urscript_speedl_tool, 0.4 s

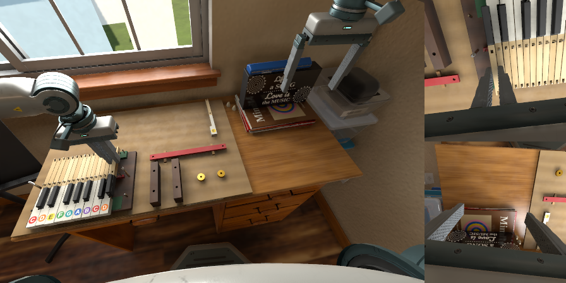R 269 295 421, 0 100 0, -100 0 -8, 128. L -323 494 306, 0 100 1, -98 1 -19, 12. Base. Camera 576, 0 79 61, 100 0 0

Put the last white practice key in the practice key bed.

speedl(in_tool([0.000, 0.000, 0.000, 0.00, 0.00, 0.00]), a=5) # right
rq_move(0) # right
speedl(in_tool([-0.001, -0.001, 0.010, -0.02, 0.00, 0.00]), a=5) # left
rq_move(202) # left
set_base([0.000, 0.000, 0.000])
